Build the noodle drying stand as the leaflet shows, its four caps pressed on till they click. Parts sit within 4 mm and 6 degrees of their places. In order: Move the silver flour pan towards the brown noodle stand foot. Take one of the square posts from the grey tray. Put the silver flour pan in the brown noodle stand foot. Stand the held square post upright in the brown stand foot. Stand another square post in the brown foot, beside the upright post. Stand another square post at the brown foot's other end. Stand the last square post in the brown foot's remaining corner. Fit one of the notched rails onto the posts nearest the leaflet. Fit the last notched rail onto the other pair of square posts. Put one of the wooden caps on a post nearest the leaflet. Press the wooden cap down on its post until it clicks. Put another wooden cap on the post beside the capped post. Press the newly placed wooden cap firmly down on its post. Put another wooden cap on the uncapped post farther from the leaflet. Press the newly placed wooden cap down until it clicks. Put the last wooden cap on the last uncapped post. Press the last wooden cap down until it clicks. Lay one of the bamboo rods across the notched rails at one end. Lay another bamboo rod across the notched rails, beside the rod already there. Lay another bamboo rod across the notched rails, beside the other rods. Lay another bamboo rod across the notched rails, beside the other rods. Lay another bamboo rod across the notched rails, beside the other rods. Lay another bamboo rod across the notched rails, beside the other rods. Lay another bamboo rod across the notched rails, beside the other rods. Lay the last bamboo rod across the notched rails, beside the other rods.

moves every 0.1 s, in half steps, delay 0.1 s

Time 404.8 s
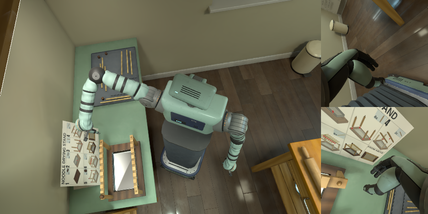C565 R372814352545589494419544539032t513517605i518562606m503561605e402722399 L603936320461591510420472447030t513482604i517439605m503440605e602825338

R477536613515544505500
R479538613515544507500
R479540613515542509500
R481542608515540509500
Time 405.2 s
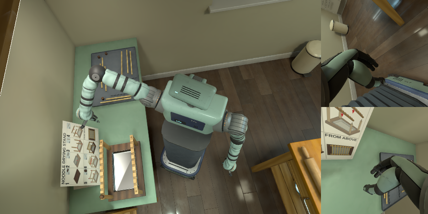C565 R367822377540591489437536568032t513517605i518562606m503561605e403719399 L603936320461591510420472447030t513482604i517439605m503440605e602825338

R481544606515540511500
R482548606516540515500
R482550606516538517500
R482552604516538517500
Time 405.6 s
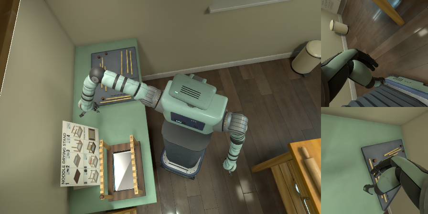C565 R362833402529595487459524588032t513517605i518562606m503561605e401725402 L603936320461591510420472447030t513482604i517439605m503440605e602825338

R482556602516536517500
R484560600516534519500
R485560592514532521500
R486558584514528521500
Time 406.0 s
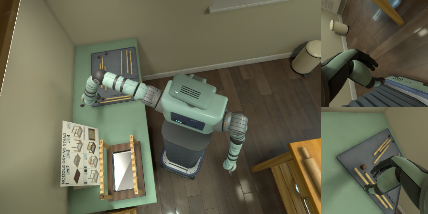C565 R357846425514599492484510598032t513517605i518562606m503561605e398740407 L603936320461591510420472447030t513482604i517439605m503440605e602825338

R489552569512524517500
R491546553509518513500
R497538528507510507500
R501530506
